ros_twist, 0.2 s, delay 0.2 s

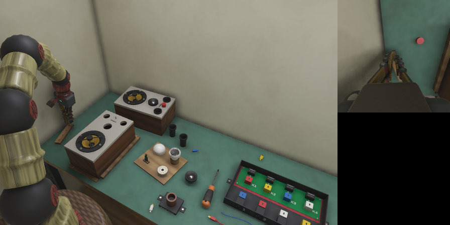R 457 535 60, -2 13 -99, 11 -99 -13, 8. Base. Camera -30 -477 954, 61 45 -65, 59 -81 0

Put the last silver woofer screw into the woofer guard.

twist: {linear: {x: -0.003, y: -0.014, z: 0.065}, angular: {x: 0.00, y: 0.00, z: 0.00}}
gripper: {position: 0.000}
cmd_vel: {linear: {x: 0.000, y: 0.000}, angular: {z: 0.00}}
